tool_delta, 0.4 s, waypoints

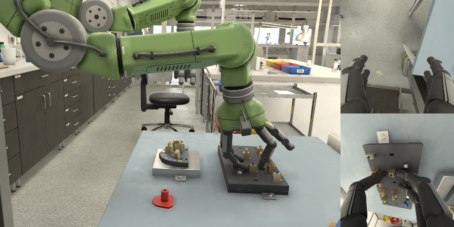R 167 261 653, 21 96 18, -98 20 7, 18, tips 18 -29 146, 18 5 144, -18 8 146, -18 -99 132. L 49 141 1096, 0 100 0, 9 0 -100, 126, tips 18 74 147, 18 -74 147, -18 -74 147, -18 74 147. Base. Camera 298, 1 24 97, 100 -2 0

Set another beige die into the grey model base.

R500500500500500500482t500505500i500495496m500500500 L500500500 B500499500
